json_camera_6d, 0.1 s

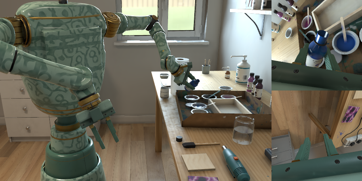R -83 159 810, 42 90 4, 89 -42 18, 35. L 323 -35 1454, 74 53 41, -38 84 -39, 40. Camera 566, -1 -95 -31
{"right": {"position": [-0.083, 0.159, 0.810], "rotation": [-0.183, 0.038, 0.982, 0.887, -0.425, 0.182], "gripper": 0.035}, "left": {"position": [0.323, -0.035, 1.454], "rotation": [0.554, -0.133, -0.822, -0.383, 0.836, -0.393], "gripper": 0.040}}

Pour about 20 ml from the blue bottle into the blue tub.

{"right": {"position": [-0.083, 0.158, 0.810], "rotation": [-0.184, 0.038, 0.982, 0.887, -0.423, 0.182], "gripper": 0.035}, "left": {"position": [0.323, -0.035, 1.453], "rotation": [0.553, -0.134, -0.822, -0.382, 0.836, -0.393], "gripper": 0.033}}
